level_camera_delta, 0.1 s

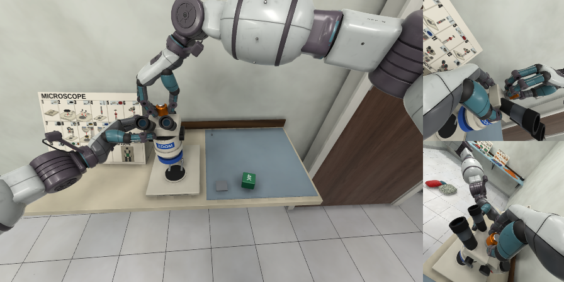R -151 302 473, 2 100 0, -99 2 -13, 25, tips 21 34 153, 34 80 155, 9 79 154. L -195 356 443, 98 0 21, 21 -13 -97, 74, tips 18 -20 156, 33 -111 157, 9 -118 154. Base. Head -3 43. Camera 1354, 0 68 74, 100 0 0

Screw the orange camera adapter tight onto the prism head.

R499500502501537502485t501515497i499492498m499493498 L499500502500499500485t501484499i499510501m500500500 B500500500 E501500
